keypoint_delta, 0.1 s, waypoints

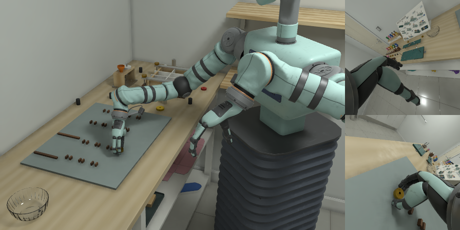R -191 804 1199, 0 100 -1, -20 0 -98, 34, tips 13 16 104, 20 62 105, 5 62 105. L 98 467 714, 0 100 0, 91 0 43, 81, tips 13 10 103, 18 -89 104, 3 -90 105. Base. Camera 828, 1 48 88, 100 -2 0

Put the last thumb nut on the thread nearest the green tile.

R501499499497500496500501510t500504500i500496500m500495500 L500500500 B500500500
